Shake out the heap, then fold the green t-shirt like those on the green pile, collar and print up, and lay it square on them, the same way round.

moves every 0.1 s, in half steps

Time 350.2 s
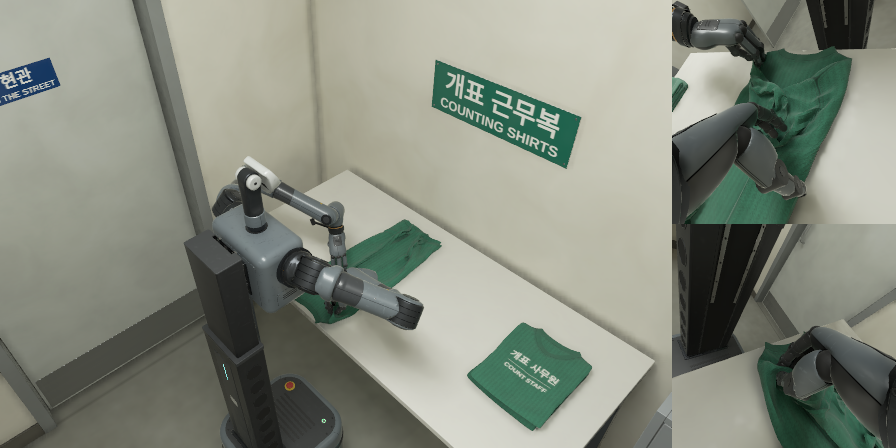C541 R487906593498600500405498531000t519546620i525560625m506558624r487553621e540818516 L485904660496597525484474595080t517502623i528406624m506405625r483405621e407818688

R489512503503496511500 L490488518
R490510505503496511500 L489486515
R493508502503498508500 L489486512
R496506502 L491484510
R499506501 L493480507
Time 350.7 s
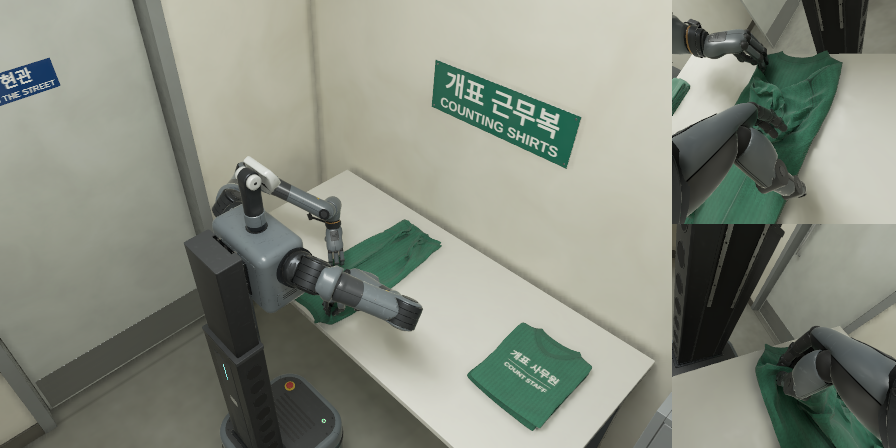C541 R485909594490599503405490529000t519546620i525560625m506558624r487553621e539820517 L482900664496597525484474595080t517502623i528406624m506405625r483405621e403815689

R499504501 L495480506
L496482504
L497486503
R499500499 L499488501
hold
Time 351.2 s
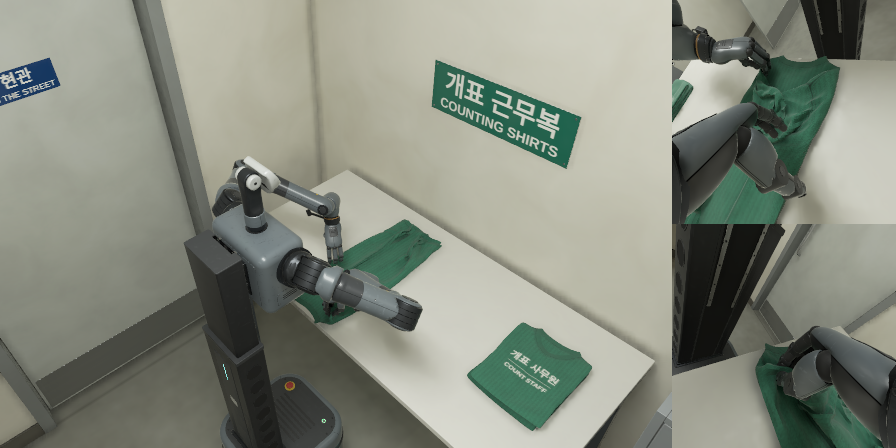C541 R485909594490599503405490529000t519546620i525560625m506558624r487553621e539821517 L481896665496597525484474595080t517502623i528406624m506405625r483405621e401813690

hold
hold
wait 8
R496500502t502517492i499483493r500501500
R493500502t500507497i499489496m500496498r500503500
R493498502t499491502i500500499m500504500r499508500
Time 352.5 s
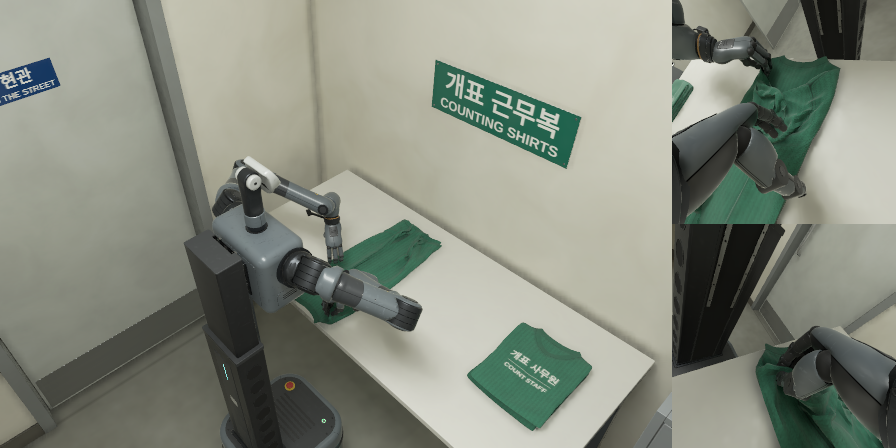C541 R484909595490599503405490529000t518545620i525560625m506558624r487554621e539821517 L481896665496597525484474595080t517502623i528406624m506405625r483405621e401813690

R493498502t498487504i500501500m500503500
R492498503t499480504i501508500m500509500r499508500e503498508
R492498503t499489502i500504500m500503500r500504500
R493498502t500491500i501507500m500506500r499508500
R493496502t500499500i500501500m500501500r500503500
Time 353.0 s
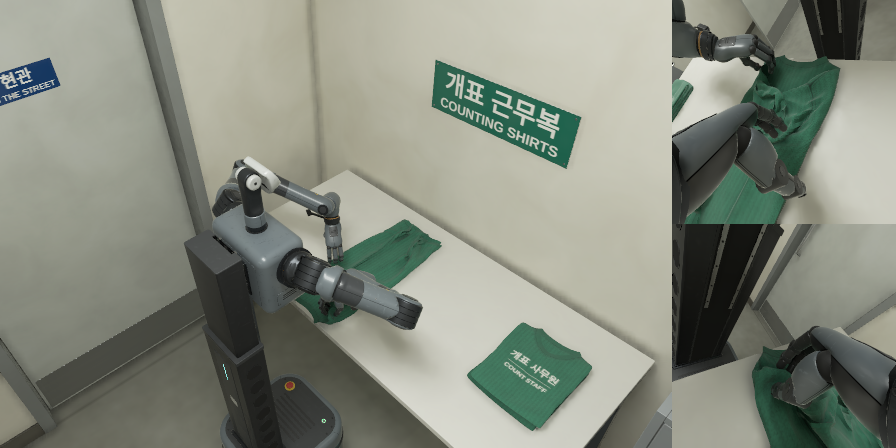C541 R482909595490600503405490529021t517528624i525565624m506565624r486564621e540821519 L481896665496597525484474595080t517502623i528406624m506405625r483405621e401813690

R492496500t500495500i501506500m500506500r499507500
R492498503t500498500i500502500m500502500r500502500
R492498503t500493500i501507500m500507500r499507500
R493498502t500491500i501508500m500508500r499509500
R494498500
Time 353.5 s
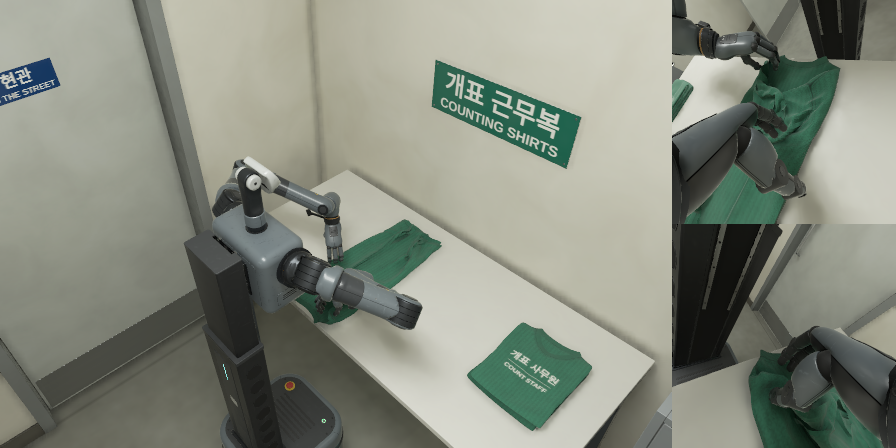C541 R480908596490600503405490529040t517519624i526575625m506575624r485575621e540822519 L481896665496597525484474595080t517502623i528406624m506405625r483405621e401813690

Rt500496500m500504500
Rr500501500
hold
R499500501
R493500507
R487498512
R483494517
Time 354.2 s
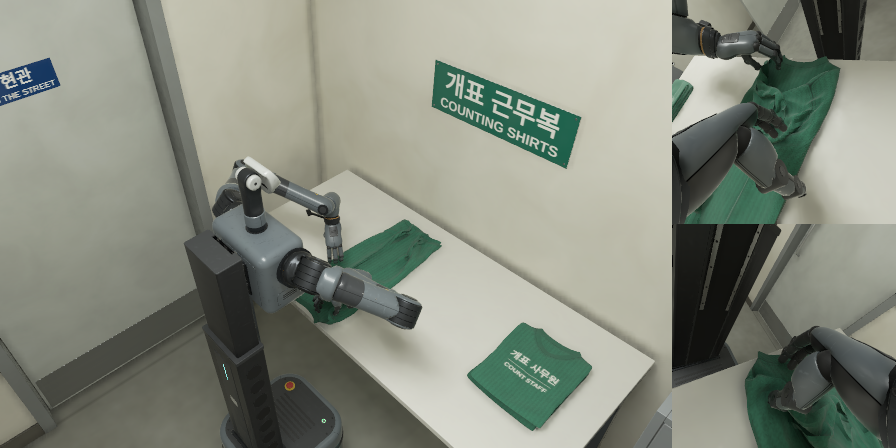C541 R478908597490599503405490529044t517516624i526577624m506577624r485578621e540823521 L481896665496597525484474595080t517502623i528406624m506405625r483405621e401813690

R483488517
R489468515
R499450510500502500500
R510450507499512499500
R519458503497520495500
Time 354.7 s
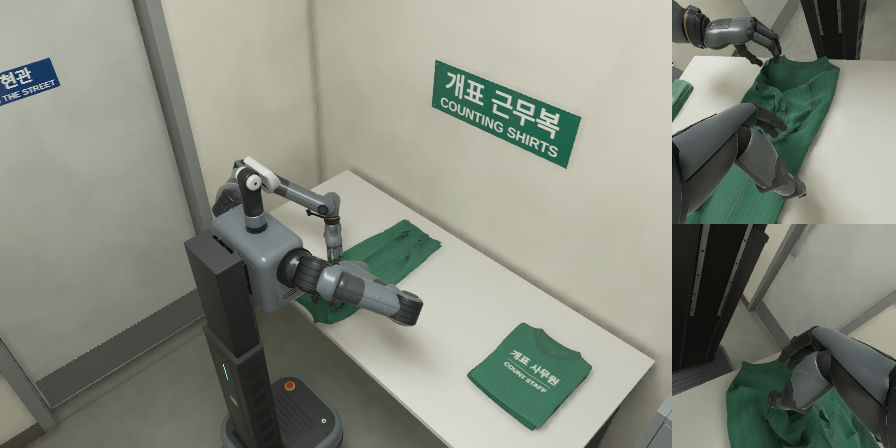C541 R477899600491600503406490532044t517516624i526577624m506577624r485578621e541820521 L481896665496597525484474595080t517502623i528406624m506405625r483405621e401813690

R533462502497524495500
R543466503497526495500
R551470503497526495500
R555472501497524495500
R555478501497524495500
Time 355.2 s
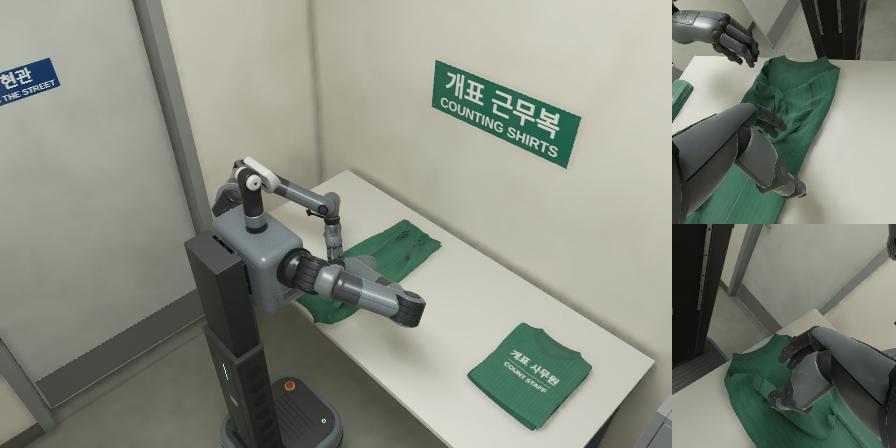C541 R488890601497600501415496553044t517516624i526577624m506577624r485578621e541811513 L481896665496597525484474595080t517502623i528406624m506405625r483405621e401813690

R554484500497526495500
R551488500498524496500
R549490499500520497500
R551492497499518499500
R552492499499518499500
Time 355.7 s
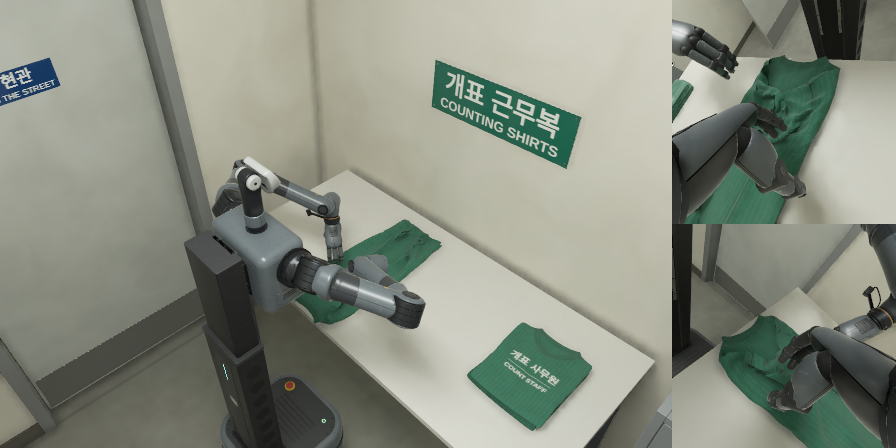C541 R502887601500600500428500570044t517516624i526577624m506577624r485578621e539804506 L481896665496597525484474595080t517502623i528406624m506405625r483405621e401813690

R552492499500520500500
R552494499500520500500
R554494497500518500500
R554496494500518500500e495478490
R556496494500518500500
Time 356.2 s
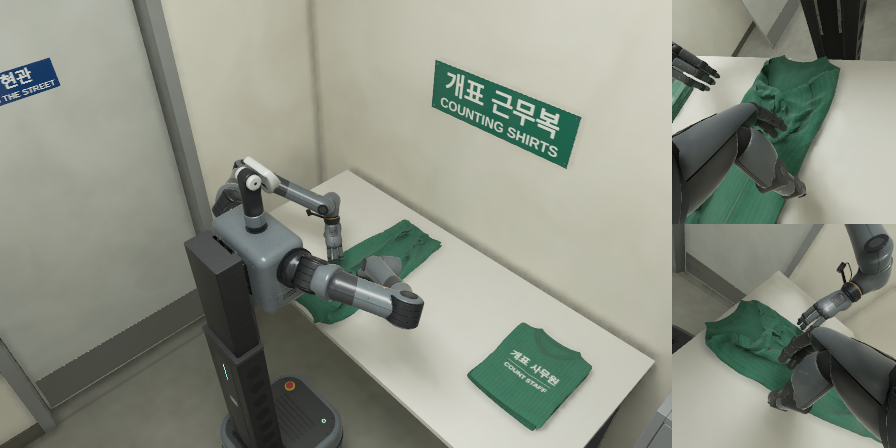C541 R517885600499600500442499581044t517516624i526577624m506577624r485578621e538799502 L481896665496597525484474595080t517502623i528406624m506405625r483405621e401813690

R555496496500518500500
R549498496499518499500
R545500495499516499500
R534500495500512500500
R524500497500508500500
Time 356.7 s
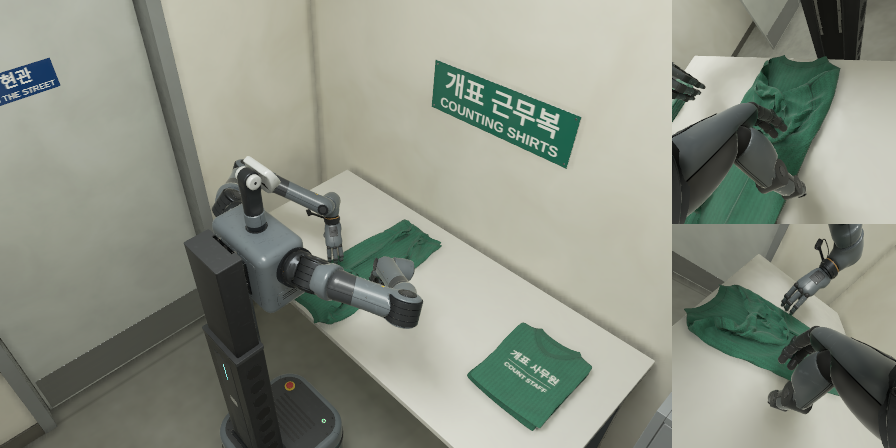C541 R529884599499600500454500589044t517516624i526577624m506577624r485578621e536796500 L481896665496597525484474595080t517502623i528406624m506405625r483405621e401813690

hold
R503500500
hold
hold
R493500493500498500500 L499496501501498499500
R484504488499496499500 L500492503499496499500
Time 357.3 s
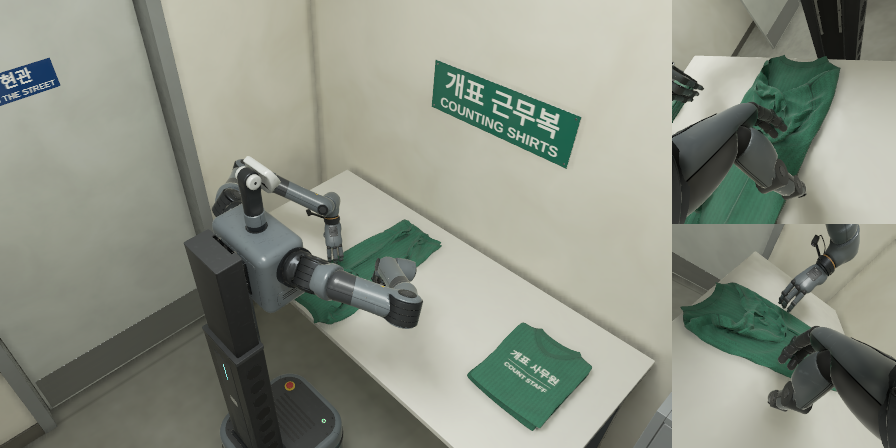C541 R530884598500600500455500589044t517516624i526577624m506577624r485578621e536795500 L481896665496597526484474595080t517502623i528406624m506405625r483405621e401812690

R473508479497494497500 L500490506499492499500
R465510474496492496500 L499488507499488499500
R457512473496488496500 L499484510497486497500
R453516471493486496500 L499482510496484499500
R452520473493488496500 L501484511496484499500
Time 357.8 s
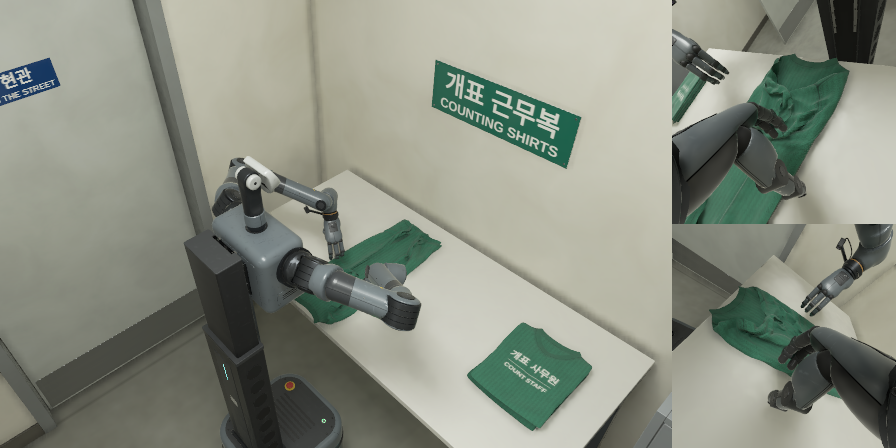C541 R521887592503600496448505585044t517516624i526577624m506577624r485578621e535795497 L481892667494597523473477593080t517502623i528406624m506405625r483405621e398810690

R452522476494488495500 L502484513496484499500
R452522481494486495500 L502486513496484499500
R454524483493486496500 L502486513497484500500
R455526487493488496500 L502486515499482499500
R457528488494488495500 L504486514497482497500
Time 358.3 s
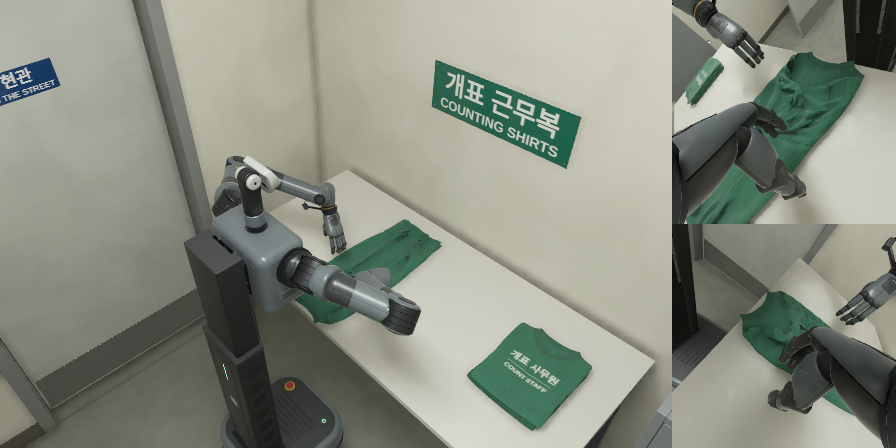C541 R509894586508599490438513578044t517516624i526577624m506577624r485578621e535801497 L482888670492598519459480589080t517502623i528406624m506405625r483405621e395808690

R457526491496486496500 L504488514496484499500e493488502
R459528492496488496500e505532515 L504490514496484499500
R459532495497492497500 L505492515496480496500
R459536501 L505492515496476496500
R460534512 L505490518496476496500
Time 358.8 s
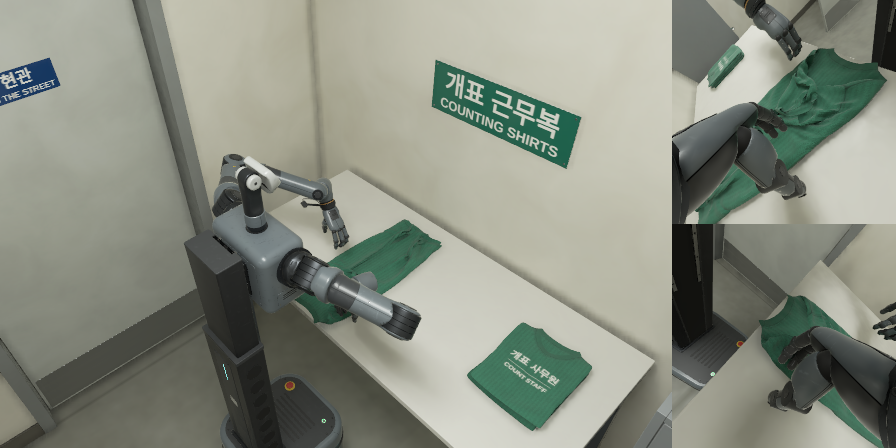C541 R499901585512598488433517572044t517516624i526577624m506577624r485578621e535811501 L483886674492599514445484582080t517502623i528406624m506405625r483405621e392806690

R464528522 L507490519496474496500
R466522529 L508492521494472495500
R467516537 L510494519494472495500
R469512537 L511496518496470496500
R473504533 L514498515498470496500
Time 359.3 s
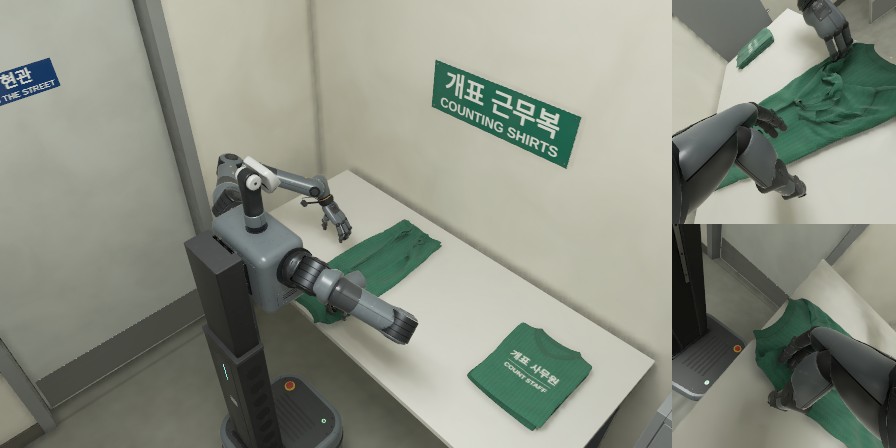C541 R489908593512598487432518572044t517516624i526577624m506577624r485578621e535824508 L486884679493600506423491563080t517502623i528406624m506405625r483405621e388805690

R484484524501502501500 L512500511498472496500
R495462514501504501500 L510500509497476495500
R510450509504508504500 L509500508498480496500
R525450511506510505500 L509500508498482496500
R533454511506510505500 L509500508498484496500
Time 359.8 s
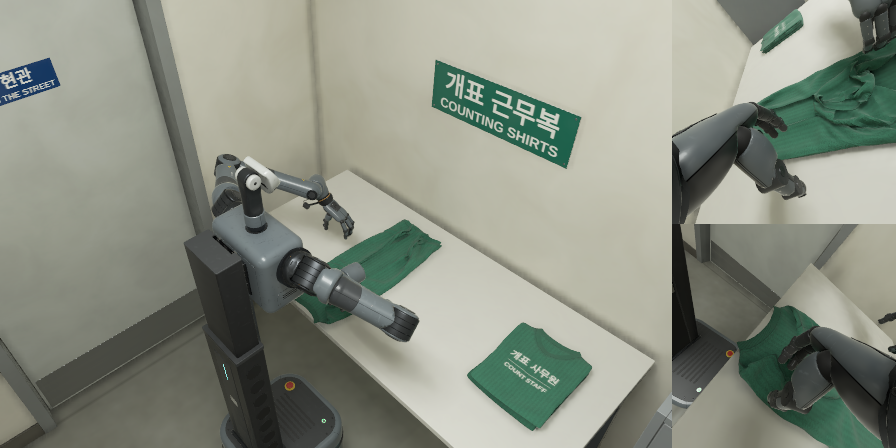C541 R488900597510599489435515575044t517516624i526577624m506577624r485578621e536821509 L488884681495600503412494547080t517502623i528406624m506405625r483405621e386806689

R539456513506512505500 L509500508498484496500
R542464513506514503500 L507500507500484497500
R540472515504514504500 L507500507500486497500e497494500
R540478515504518504500 L507500507499486499500
R543482515504520501500 L509498508499484499500
